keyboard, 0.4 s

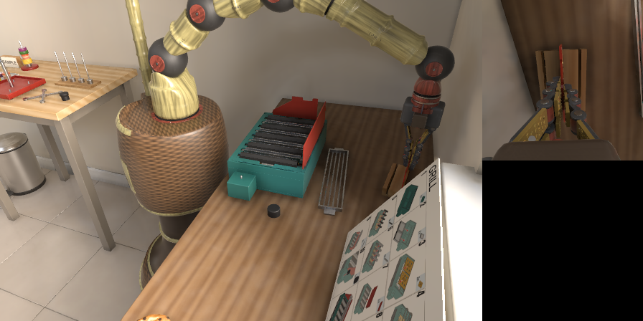R 437 579 828, 0 100 1, -86 -1 51, 2. Base. Camera 1458, -3 55 83, 100 6 0

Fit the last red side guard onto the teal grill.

> a17 r61 w1 q9 x2
